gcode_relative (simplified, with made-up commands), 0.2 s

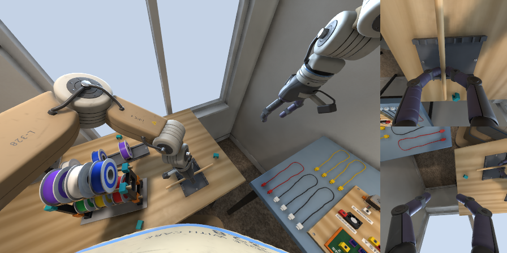R 417 -272 1106, 17 0 -99, -28 96 -5, 52, tips 0 -34 146, 0 34 147. L 318 6 828, 10 -19 -98, 88 48 0, 5, tips 0 10 146, 0 -11 146. Base. Camera 99 1 1399, 67 2 -74, 3 -100 0

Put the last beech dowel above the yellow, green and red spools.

T1 G91 G1 X-0.1 Y-0.3 Z0.0 A0.0 B0.0 C0.0 S51.9
T2 G91 G1 X13.0 Y21.6 Z30.4 A1.0 B-0.5 C-0.5 S0.0
